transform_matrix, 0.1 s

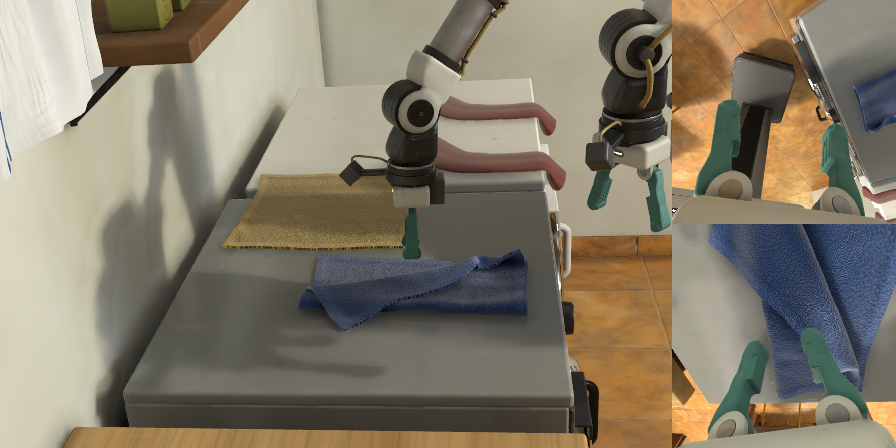R 469 -370 946, 9 3 -100, -62 -78 -8, 31. L 397 -66 1069, 0 0 -100, 0 -100 0, 72. Camera 1242 566 1566, -51 -74 -43, -79 60 -9
right matrix: 0.776 -0.624 0.095 0.469 -0.629 -0.777 0.028 -0.370 0.056 -0.081 -0.995 0.946; gripper: 0.031
left matrix: 1.000 0.000 -0.001 0.397 0.000 -1.000 0.002 -0.066 -0.001 -0.002 -1.000 1.069; gripper: 0.072

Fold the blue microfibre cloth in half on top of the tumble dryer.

right matrix: 0.823 -0.561 0.087 0.528 -0.561 -0.827 -0.026 -0.375 0.087 -0.027 -0.996 0.945
left matrix: 1.000 0.000 -0.001 0.397 0.000 -1.000 0.001 -0.066 -0.001 -0.001 -1.000 1.069
